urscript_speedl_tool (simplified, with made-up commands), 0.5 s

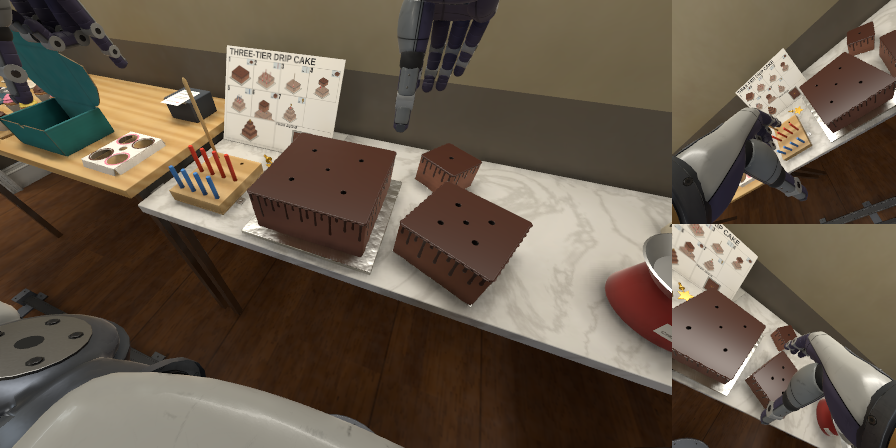R 89 127 313, 0 100 0, 36 0 93, 96, tips 15 -12 123, 21 106 124, 4 106 125, -13 107 122, -28 104 102. L -312 109 340, 0 100 0, -36 0 -93, 72, tips 15 12 123, 15 -106 124, 6 -44 75, -10 -40 67, -22 -39 60. Base. Camera 508, 0 74 67, 100 0 0

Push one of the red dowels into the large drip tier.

right: speedl(in_tool([0.000, 0.000, 0.000, 0.00, 0.00, 0.00]), a=5)
right: rq_move(0)
right: set_thumb([0.000, 0.000, 0.000])
right: set_index([0.000, 0.000, 0.000])
right: set_middle([0.000, 0.000, 0.000])
right: set_ring([0.000, 0.000, 0.000])
right: set_little([0.000, 0.000, 0.000])
left: speedl(in_tool([0.000, 0.000, 0.000, 0.00, 0.00, 0.00]), a=5)
left: rq_move(64)
left: set_thumb([0.000, 0.000, 0.000])
left: set_index([0.000, 0.000, 0.000])
left: set_middle([0.000, 0.000, 0.000])
left: set_ring([0.000, 0.000, 0.000])
left: set_little([0.000, 0.000, 0.000])
set_base([0.000, 0.259, 0.008])
